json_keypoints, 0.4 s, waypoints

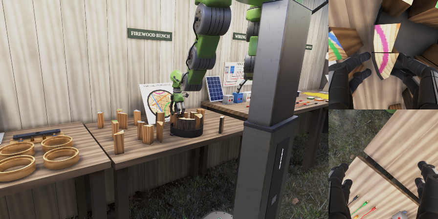R 276 -569 252, 0 0 -100, 81 58 0, 126, tips 18 -74 147, 18 74 147, -18 74 147, -18 -74 147. L 521 -83 110, -2 -2 -100, -97 24 1, 48, tips 19 32 147, 18 -32 147, -18 -32 146, -18 32 147. Base. Camera -432 888 484, 72 -65 -25, -66 -75 2
{"right": {"points": [276.1, -569.7, 371.6, 216.2, -611.8, 251.7, 335.0, -526.7, 251.6], "thumb": [18.4, -73.9, 146.7], "index": [18.4, 73.7, 146.7], "middle": [-18.4, 73.7, 146.7], "ring": [-18.4, -73.7, 146.7]}, "left": {"points": [522.9, -80.4, 229.5, 487.9, -75.0, 110.0, 553.5, -91.0, 109.1], "thumb": [18.8, 31.8, 147.0], "index": [18.4, -31.7, 146.9], "middle": [-18.4, -31.7, 146.2], "ring": [-18.4, 31.6, 146.7]}, "base": [0.0, 0.0, 0.000]}

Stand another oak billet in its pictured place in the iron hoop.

{"right": {"points": [276.1, -569.8, 371.6, 216.2, -611.9, 251.7, 334.9, -526.8, 251.5], "index": [18.4, 73.6, 146.7], "middle": [-18.4, 73.6, 146.7], "ring": [-18.4, -73.6, 146.7]}, "left": {"points": [522.5, -79.4, 264.6, 488.4, -73.0, 145.0, 553.5, -89.4, 144.4], "thumb": [18.8, 32.2, 147.2], "index": [18.4, -31.5, 147.0], "middle": [-18.4, -31.5, 147.1], "ring": [-18.4, 31.7, 146.7]}, "base": [0.2, 0.1, 0.000]}
